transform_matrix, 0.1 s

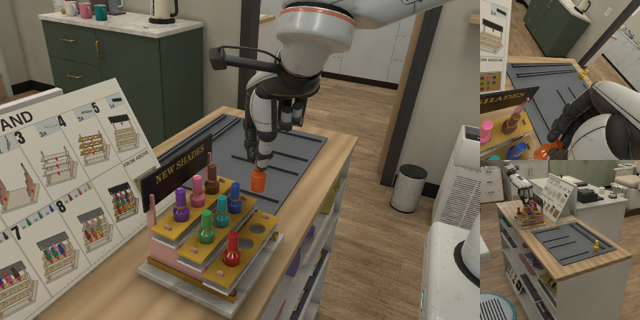R 509 126 194, 2 0 -100, 55 -84 1, 6, tips 21 53 176, 34 80 178, 9 80 178, -15 61 79, -31 60 72. Base. Camera 299 673 509, 36 -79 -49, -90 -44 4
matrix: 0.836 0.548 0.018 0.509 0.548 -0.836 -0.005 0.126 0.012 0.014 -1.000 0.194; gripper: 0.006; thumb: 0.021 0.053 0.176; index: 0.034 0.080 0.178; middle: 0.009 0.080 0.178; ring: -0.015 0.061 0.079; little: -0.031 0.060 0.072
base: 0.000 0.000 0.000

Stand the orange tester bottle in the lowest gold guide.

matrix: 0.874 0.486 -0.007 0.498 0.486 -0.874 -0.004 0.176 -0.008 0.000 -1.000 0.203; gripper: 0.000; thumb: 0.022 0.063 0.173; index: 0.033 0.074 0.176; middle: 0.008 0.075 0.175; ring: -0.015 0.062 0.079; little: -0.030 0.059 0.073
